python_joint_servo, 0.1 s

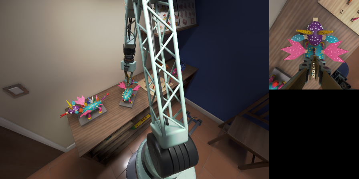R joints 23 34 115 8 37 -150, 637 -234 221, -6 11 -99, -87 -50 0, 5. Torso joints 220. Camera 44 159 832, 56 -45 -70, -63 -78 0
arm.servo_j([0.409, 0.600, 2.005, 0.131, 0.641, -2.612])
arm.gripper.move(0.005)
torso.move(0.220)

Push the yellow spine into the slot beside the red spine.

arm.servo_j([0.399, 0.616, 2.016, 0.122, 0.618, -2.679])
arm.gripper.move(0.000)
